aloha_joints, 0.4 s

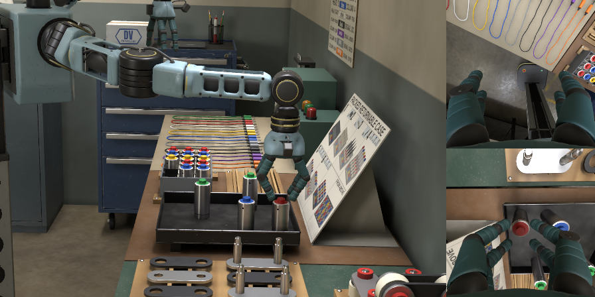R joints 62 78 -60 49 -96 88 -6, 397 -679 131, 0 0 -100, -90 43 0, 28, tips 19 -22 131, 19 22 131, -19 22 131, -19 -22 131. L joints 124 42 -104 96 -64 97 -37, 464 173 337, 0 0 -100, 0 -100 0, 112, tips 19 66 131, 19 -66 131, -19 -66 131, -19 66 131. Torso joints 703. Base. Camera -364 -1911 603, 43 86 -26, 90 -44 3
[2.165, 0.725, -1.815, 1.670, -1.120, 1.688, -0.653, 1.00, 0.019, 0.066, 0.131, 0.019, -0.066, 0.131, -0.019, -0.066, 0.131, -0.019, 0.066, 0.131, 1.084, 1.361, -1.050, 0.848, -1.670, 1.539, -0.097, 0.25, 0.019, -0.022, 0.131, 0.019, 0.022, 0.131, -0.019, 0.022, 0.131, -0.019, -0.022, 0.131, 0.703, 0.000, 0.000, 0.000]

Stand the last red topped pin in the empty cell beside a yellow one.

[2.165, 0.726, -1.815, 1.671, -1.120, 1.688, -0.652, 1.00, 0.019, 0.066, 0.131, 0.019, -0.066, 0.131, -0.019, -0.066, 0.131, -0.019, 0.066, 0.131, 1.025, 1.342, -1.063, 0.823, -1.637, 1.470, -0.106, 0.15, 0.019, -0.016, 0.131, 0.019, 0.016, 0.131, -0.019, 0.014, 0.131, -0.019, -0.014, 0.131, 0.703, 0.000, 0.000, 0.000]
